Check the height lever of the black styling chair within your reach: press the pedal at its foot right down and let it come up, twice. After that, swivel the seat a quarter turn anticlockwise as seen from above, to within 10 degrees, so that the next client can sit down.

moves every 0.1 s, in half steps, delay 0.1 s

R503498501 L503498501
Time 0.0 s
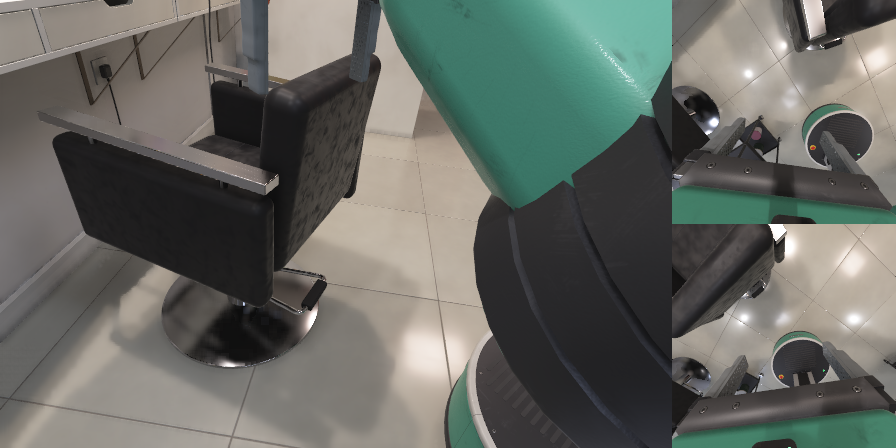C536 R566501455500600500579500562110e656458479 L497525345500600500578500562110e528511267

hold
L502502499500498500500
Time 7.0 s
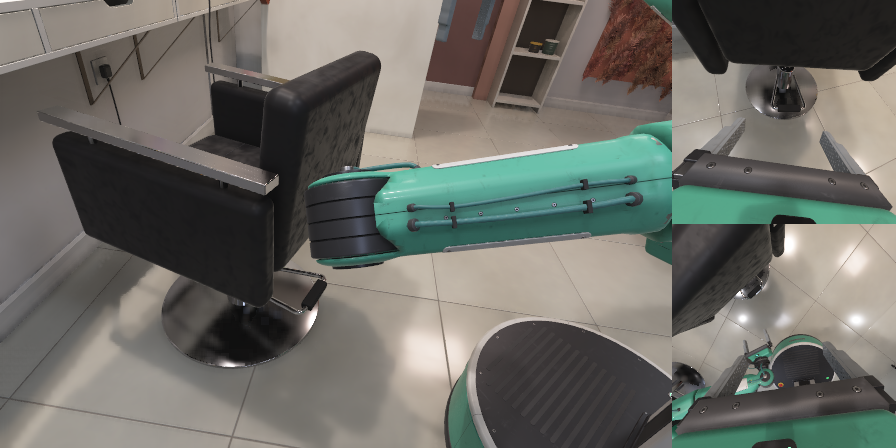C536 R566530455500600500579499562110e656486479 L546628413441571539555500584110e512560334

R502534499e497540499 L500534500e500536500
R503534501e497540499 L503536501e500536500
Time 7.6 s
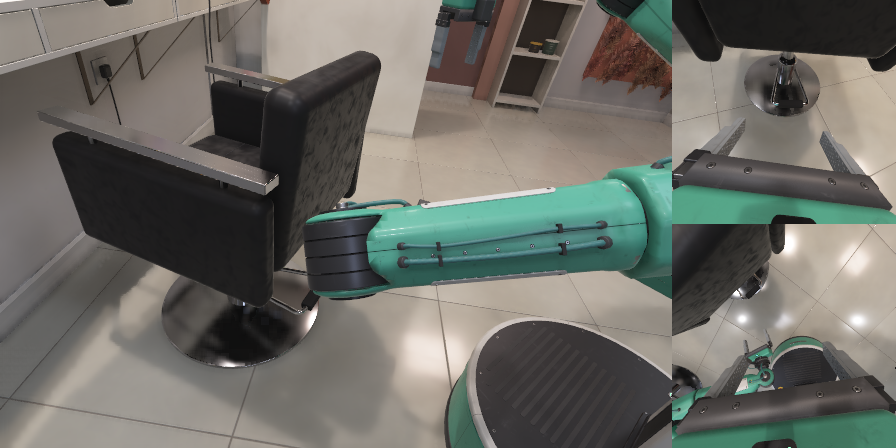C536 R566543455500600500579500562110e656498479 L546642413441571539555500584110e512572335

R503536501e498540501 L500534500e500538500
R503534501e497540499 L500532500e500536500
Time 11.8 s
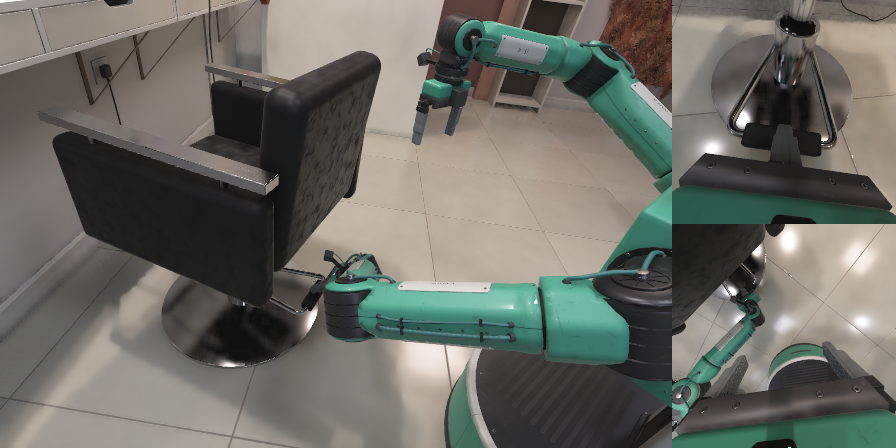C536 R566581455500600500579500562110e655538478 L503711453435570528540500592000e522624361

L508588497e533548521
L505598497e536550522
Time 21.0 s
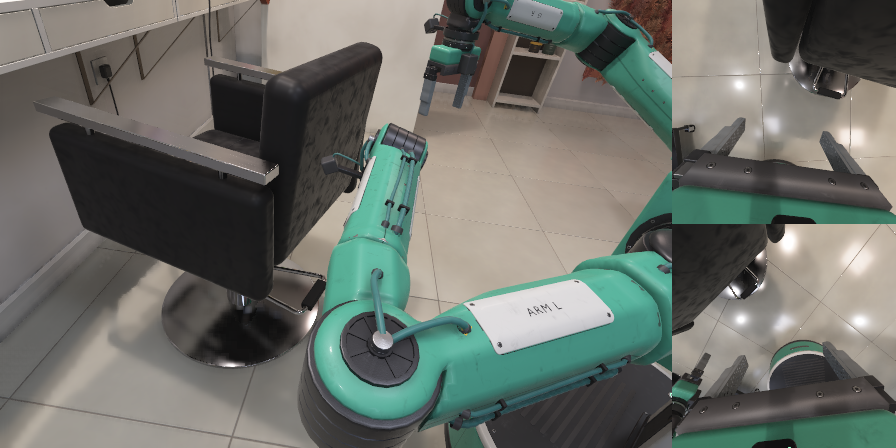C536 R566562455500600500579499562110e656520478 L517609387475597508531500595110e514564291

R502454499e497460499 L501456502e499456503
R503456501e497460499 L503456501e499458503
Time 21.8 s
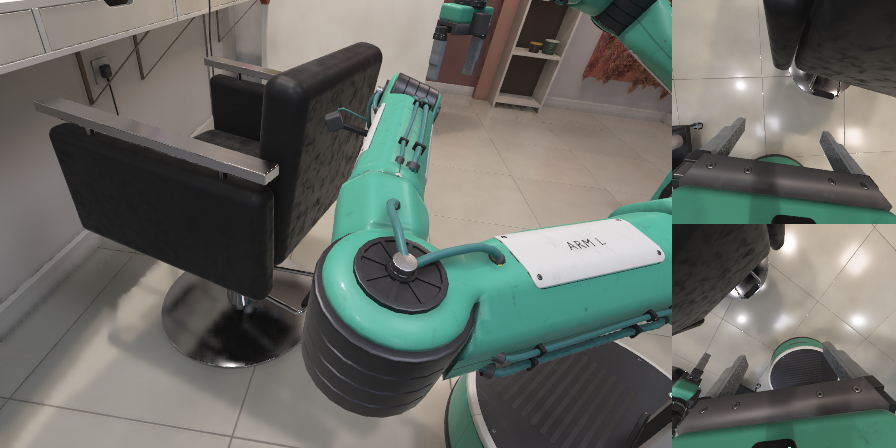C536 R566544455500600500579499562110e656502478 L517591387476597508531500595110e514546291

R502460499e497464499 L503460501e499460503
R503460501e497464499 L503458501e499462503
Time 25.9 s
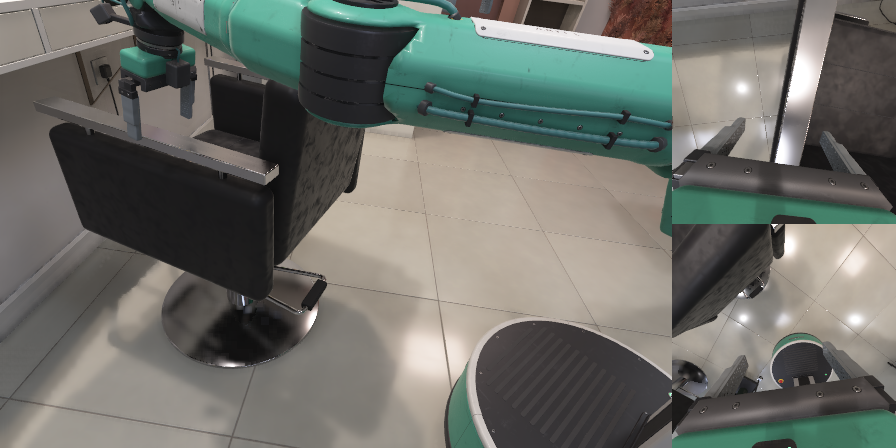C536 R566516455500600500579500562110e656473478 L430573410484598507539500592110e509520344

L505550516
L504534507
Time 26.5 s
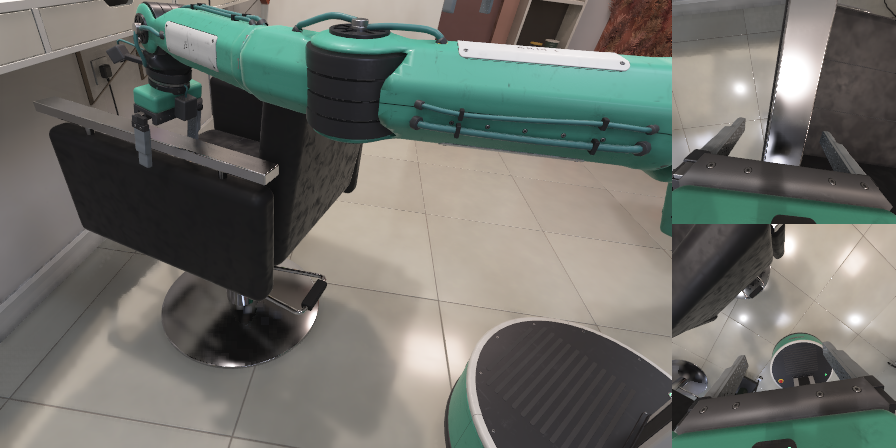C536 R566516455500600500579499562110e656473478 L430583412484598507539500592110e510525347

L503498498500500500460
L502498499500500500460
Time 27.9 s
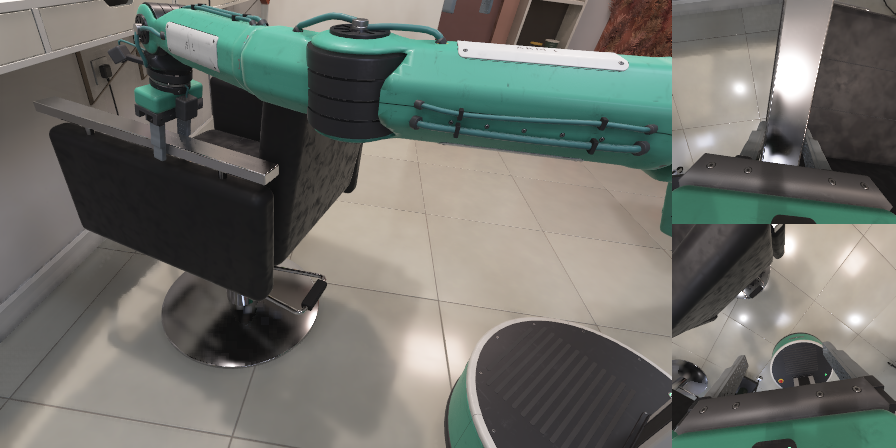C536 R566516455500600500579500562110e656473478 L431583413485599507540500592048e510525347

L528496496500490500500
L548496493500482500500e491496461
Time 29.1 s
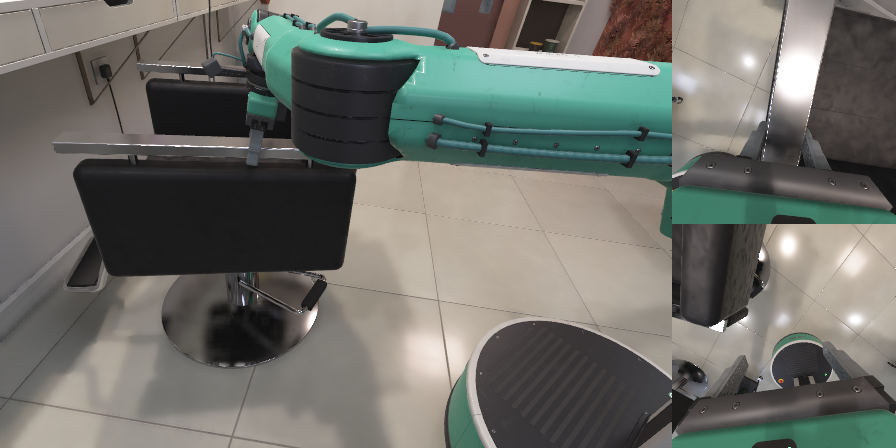C536 R566516455501600500579499562110e656474478 L472583418482598496477500597048e508523332

L579496556501464497500
L574496562501464497500
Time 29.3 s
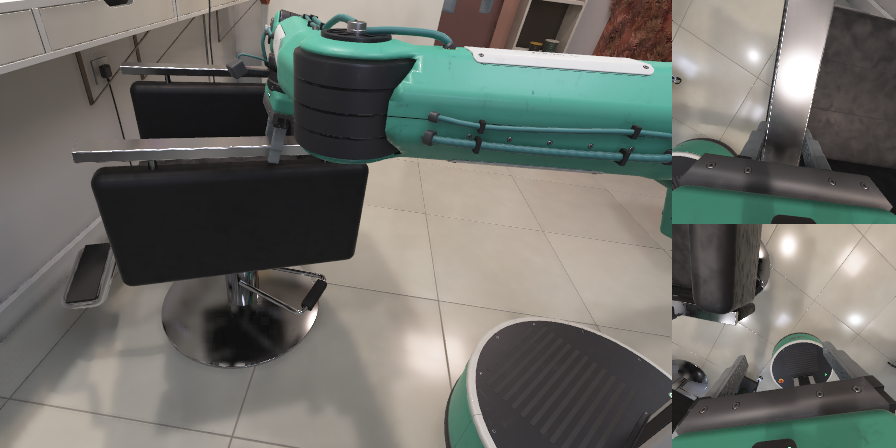C536 R566516455500600500579499562110e656474478 L480583422483598494464500593048e508524336

L570496567502464499500e510498570
L563496571500464500500
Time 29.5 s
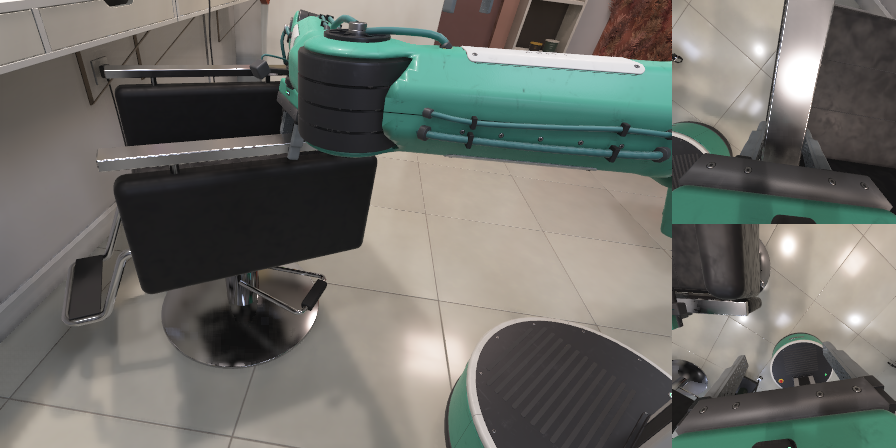C536 R566516455500600500579499562110e656474478 L488583428484598491451500587048e509524343

L558496574500464500500
R503500501 L551496579502466499500
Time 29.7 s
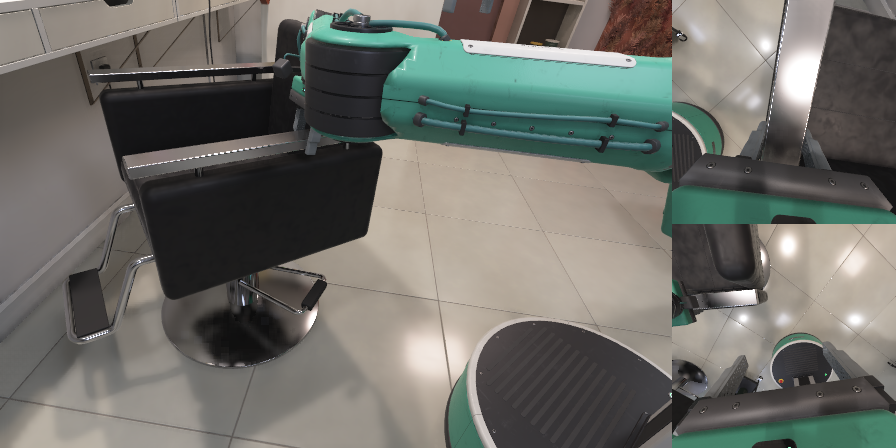C536 R566516455500600500579499562110e656474478 L496583437486598488436500577048e511524351

L546496582502466499500
L540496586502466499500
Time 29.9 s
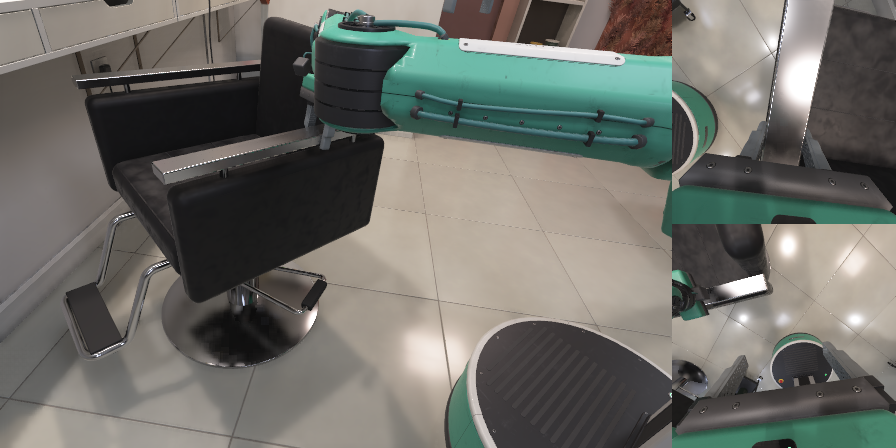C536 R566516455500600500579499562110e656474478 L502583445488598486426500567048e513526360

L532496586502468499500
L524496580503472501500e540498584
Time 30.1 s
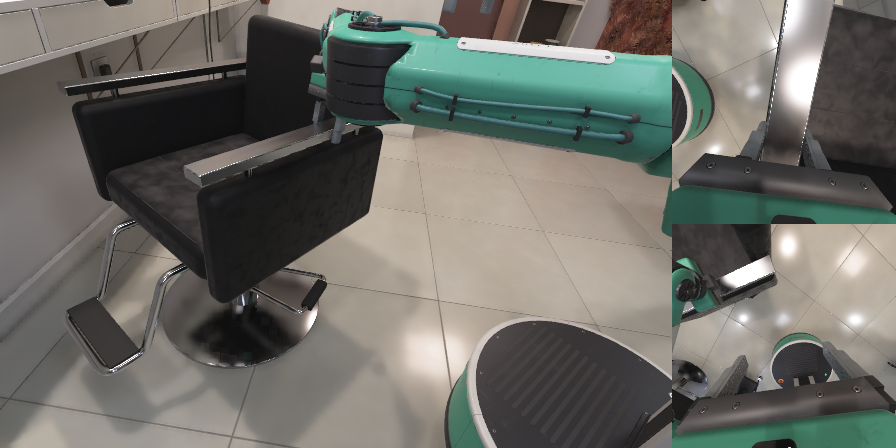C536 R566516455500600500579500562110e656474478 L506583453490598484417501556048e517526370

R501498502 L515496571503476501500e540492576
L508496557503482501500e536496562
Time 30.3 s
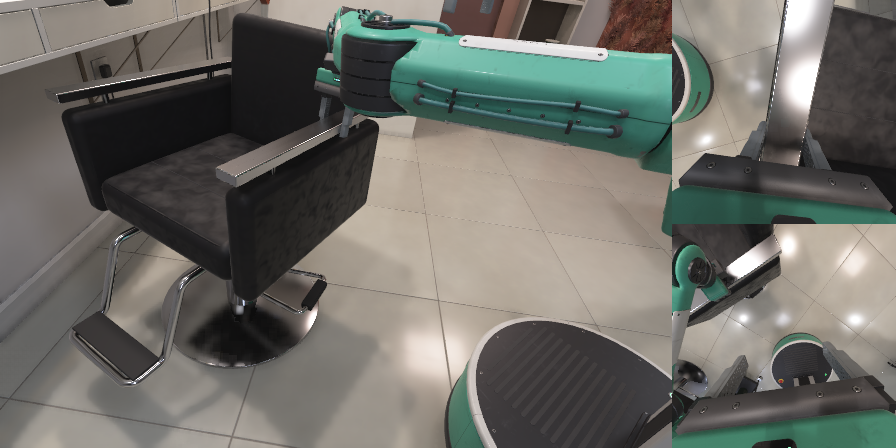C536 R566516455500600500579500562110e656473478 L508583459491598483412500548048e521525378

L503496546504488499500e530502550
L500496529504496499500
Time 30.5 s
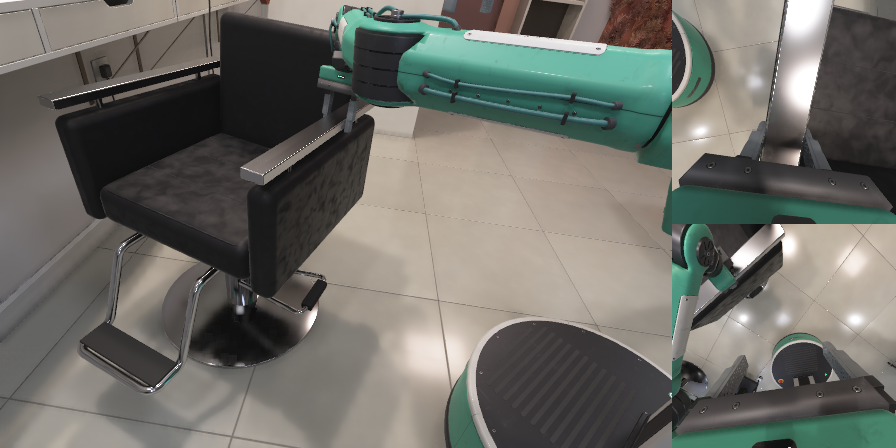C536 R566516455500600500579500562110e656473478 L510583466493598483408501539048e525526383

L498496518503500501500
L495496510
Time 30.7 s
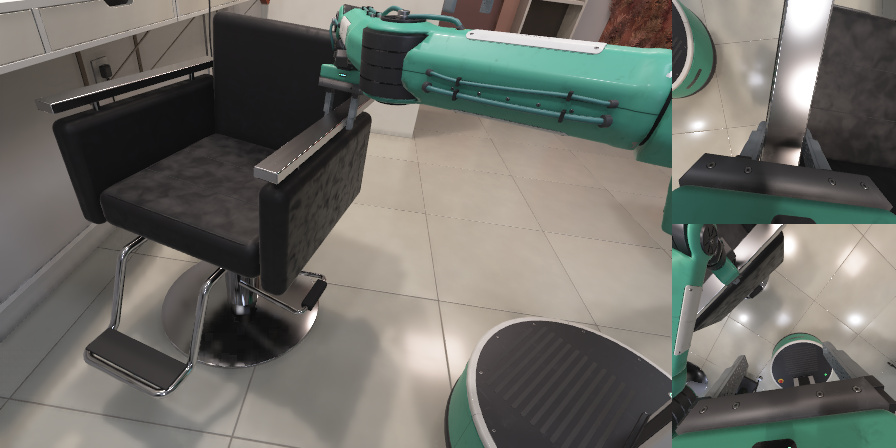C536 R566516455500600500579500562110e656473478 L510583468494598483407500537048e526526385

hold
hold
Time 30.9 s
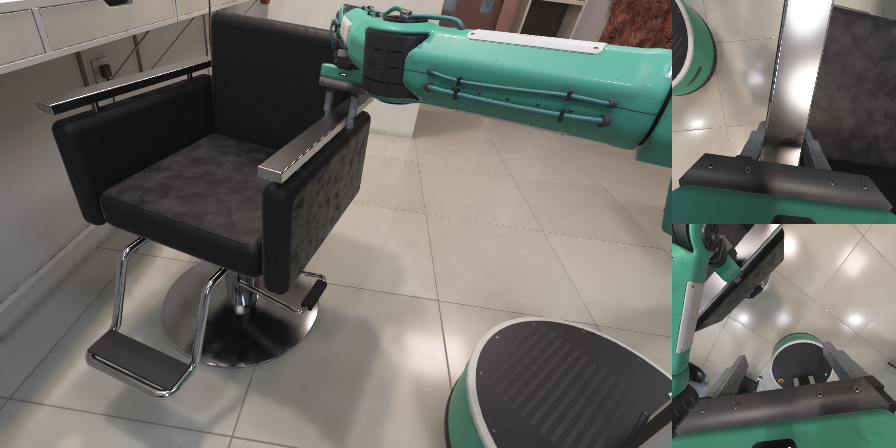C536 R566516455500600500579500562110e656473478 L510583468494598483407500536048e526526385

L502498499500500500500
hold
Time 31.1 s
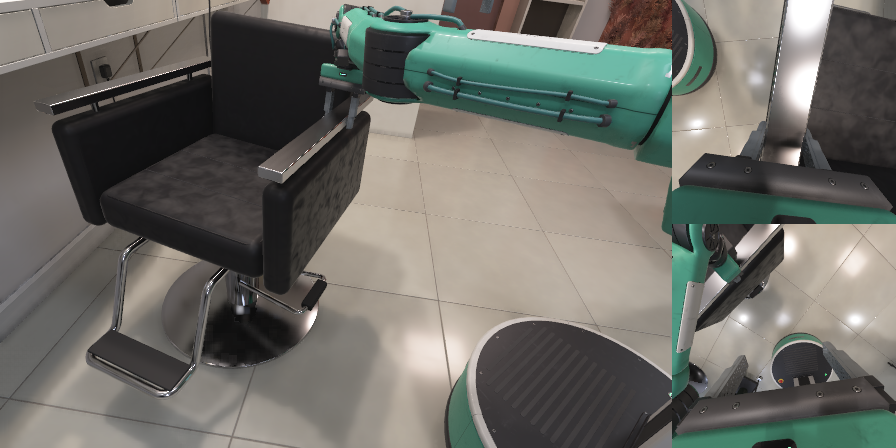C536 R566516455500600500579500562110e656473478 L510583468494598483407500536048e526526385

hold
hold
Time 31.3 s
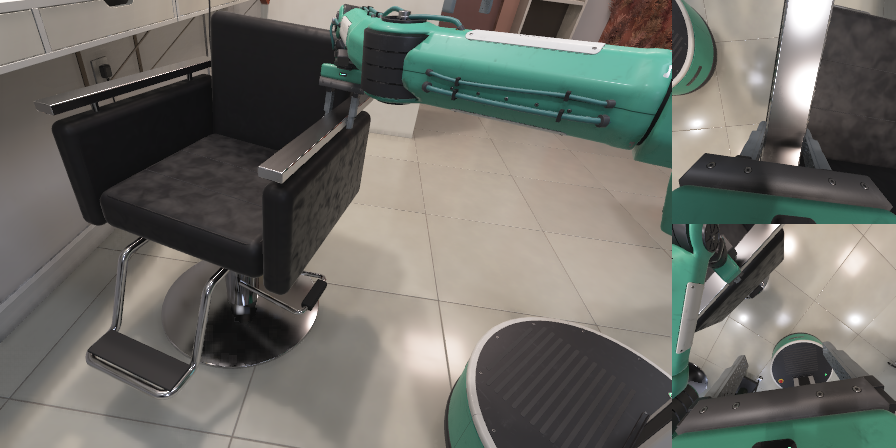C536 R566516455500600500579500562110e656473478 L510583468494598483407500536048e526526385

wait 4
L502498499500500500532
hold
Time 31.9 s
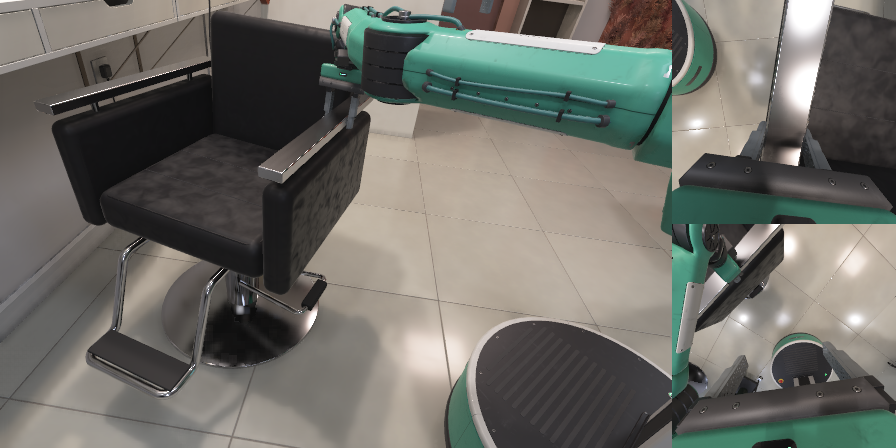C536 R566516455500600500579500562110e656473478 L510583468494598483407500536048e526526385

hold
L503496498
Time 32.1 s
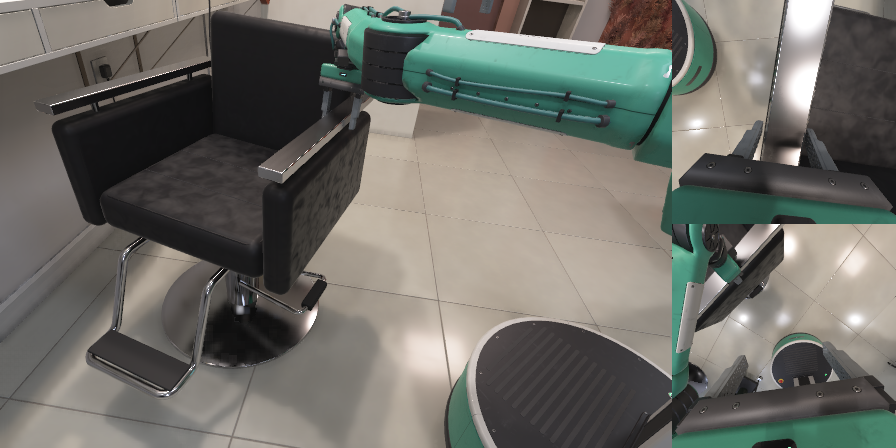C536 R566516455500600500579500562110e656473478 L510583468494598483407500536080e526526385

L503496498500500500530
L500482500503504501500
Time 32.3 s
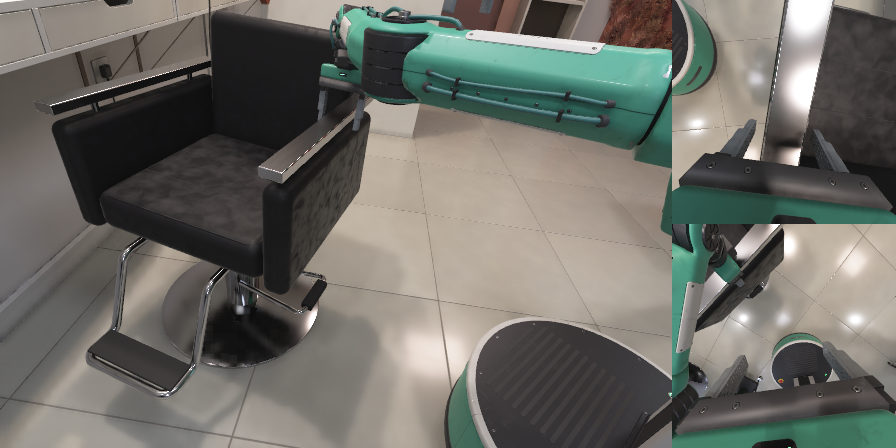C536 R566516455500600500579500562110e656473478 L510583468494598483407500536101e526526385

L495458503503506501500
L494432502
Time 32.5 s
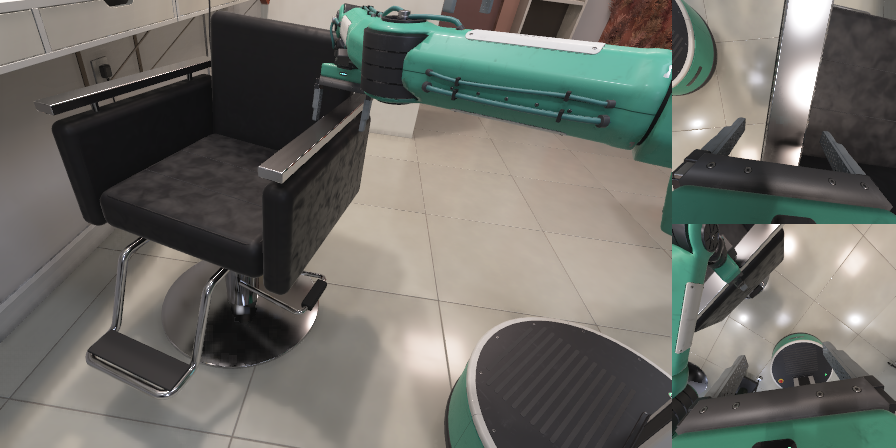C536 R566516455500600500579500562110e656473478 L509579468493598484408500538110e526524385

L498416501
L499414496500506500500
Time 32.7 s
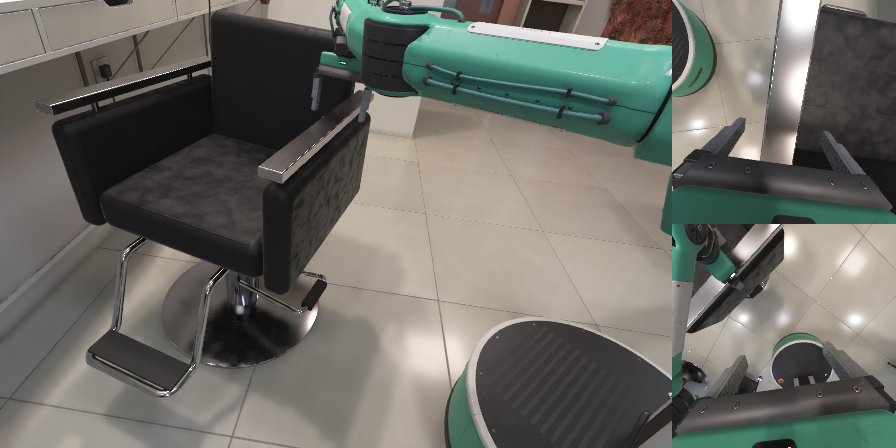C536 R566516455500600500579500562110e656473478 L509573468493598484408500539110e526520385

L499416491500514500500e499456496
L491422479500520500500
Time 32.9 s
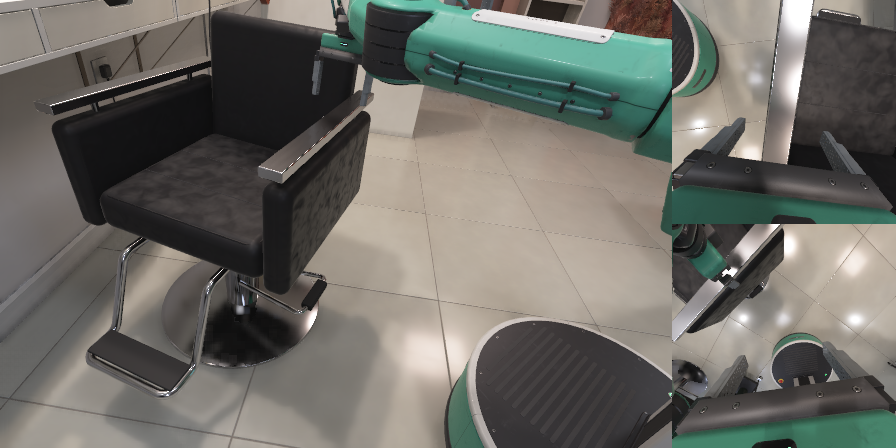C536 R566516455500600500579500562110e656473478 L509563468493599485409500542110e525515384

L485428469500520500500
L479442461500518500500
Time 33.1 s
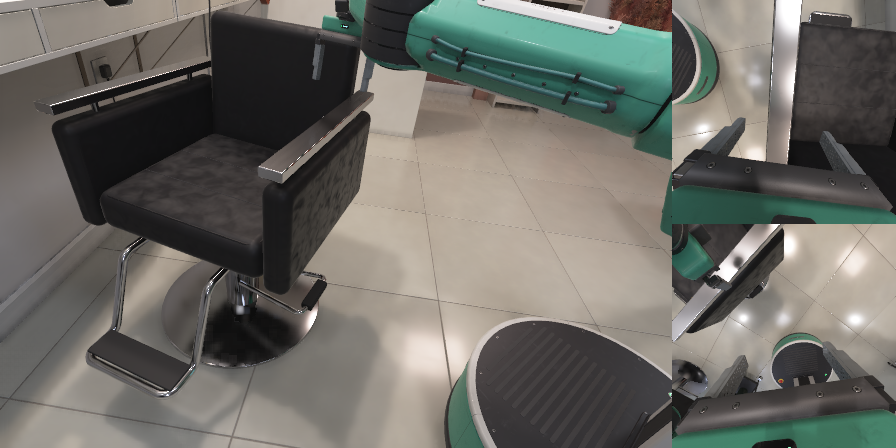C536 R566516455500600500579500562110e656473478 L507553464491599486414500550110e523511381

L478460455500516500500
L481474460500514500500
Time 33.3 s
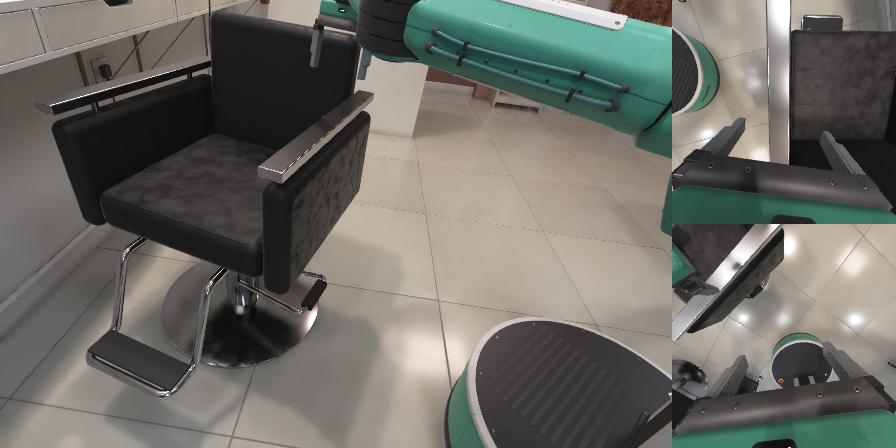C536 R566516455500600500579500562110e656473478 L504549460490599486417499556110e521509376

L486482468498510501500
L492490481497506499500
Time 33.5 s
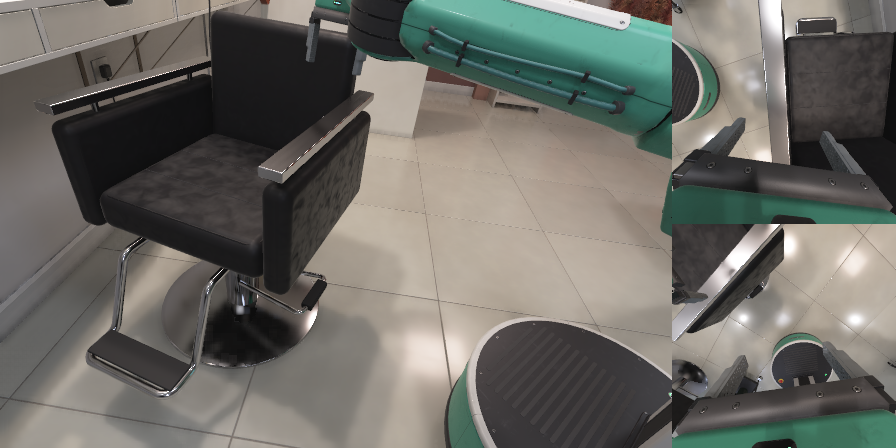C536 R566516455500600500579500562110e656473478 L502547456489599487419499559110e519509372

hold
L502498499500500500500
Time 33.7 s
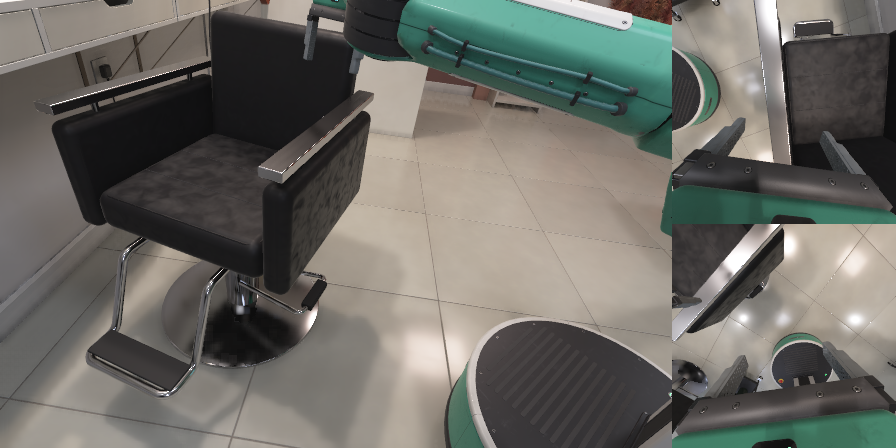C536 R566516455500600500579500562110e656473478 L502547455490598486420500560110e519509372

hold
L503498498
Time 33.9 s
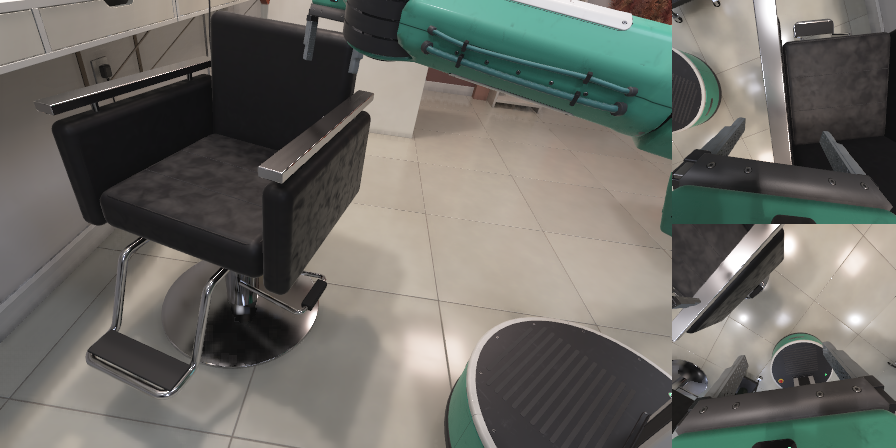C536 R566516455500600500579500562110e656473478 L502547455490598486420500560110e518509372

hold
hold
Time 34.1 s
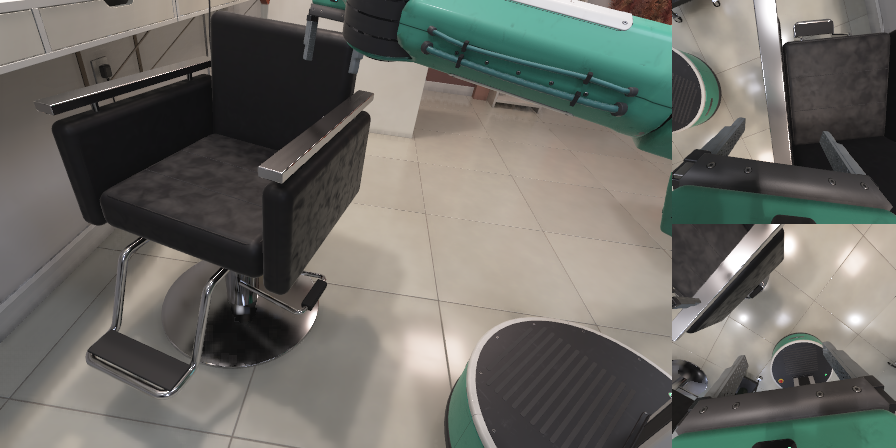C536 R566516455500600500579500562110e656473478 L502547455490598486420500560110e518509372

hold
hold
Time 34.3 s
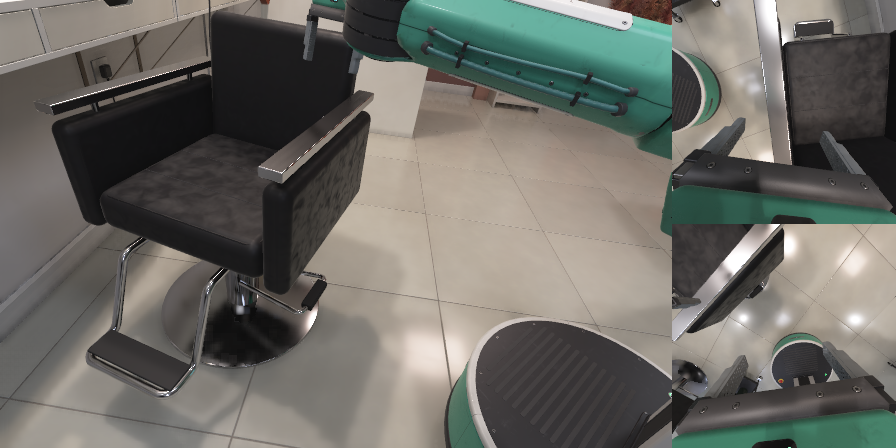C536 R566516455500600500579500562110e656473478 L502547455490598486420500560110e518509372

hold
hold
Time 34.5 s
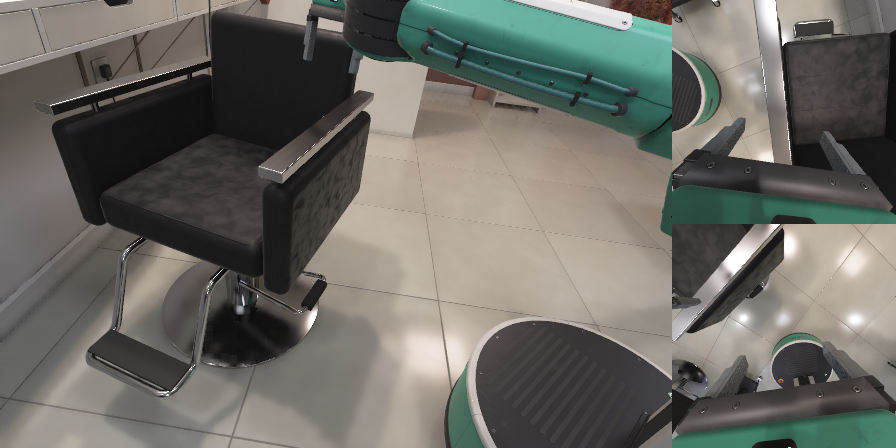C536 R566516455500600500579500562110e656473478 L502547455490598486420500560110e518509372

hold
hold
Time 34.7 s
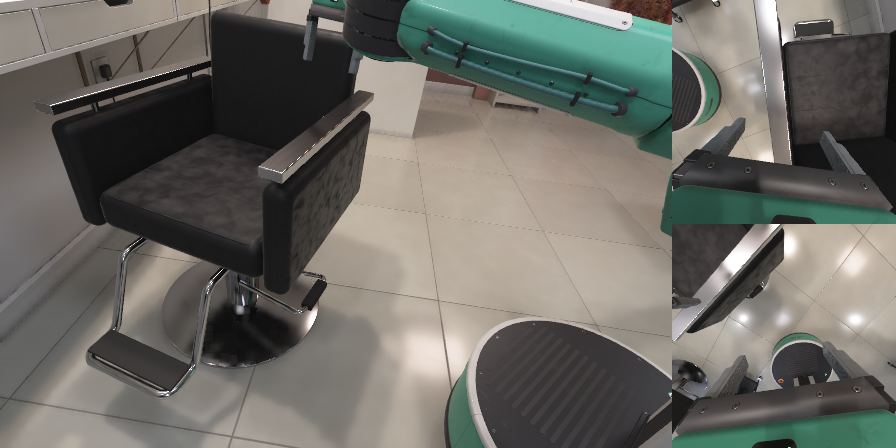C536 R566516455500600500579500562110e656473478 L502547455490598486420500560110e518509372

done
